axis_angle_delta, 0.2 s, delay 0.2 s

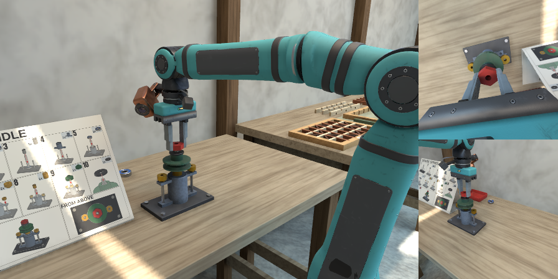R 481 120 184, 0 0 -100, -13 99 0, 35. Base. Camera -325 541 489, 80 -52 -31, -55 -84 0

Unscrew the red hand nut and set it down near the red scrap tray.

position: 0.1 0.0 0.2; rotation: 0.00 0.00 1.00 63.6; gripper: 2.6
base: 0.0 0.0 0.0
